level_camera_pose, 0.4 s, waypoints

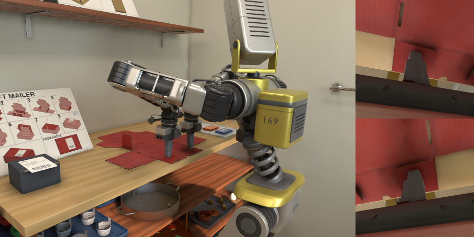R 68 394 1216, 0 100 0, 63 0 78, 0. L -28 391 1097, -1 100 0, 63 0 78, 0. Base. Camera 1274, 1 21 98, 100 -3 0
R517598554500600500563500578000 L493598524499600500563500578000 B500500500

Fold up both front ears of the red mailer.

R517601554500600500563500578000 L493601524500600500563500578000
